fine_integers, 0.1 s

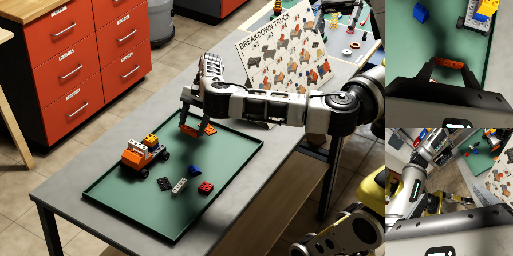R 324 -66 1169, -39 79 -48, 90 20 -40, 110. L 485 347 889, -15 47 -87, 96 29 0, 63. Base. Camera -611 1185 1989, 62 -48 -62, -61 -79 -1
32438,-6633,116948,-14919,-14682,-3917,11000,48490,34678,88887,-16017,-21651,-4220,6269,0,0,0

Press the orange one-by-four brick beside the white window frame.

32482,-6607,117089,-14917,-14678,-3917,11000,48524,37854,92118,-16103,-21608,-4260,4971,-20,-3,0
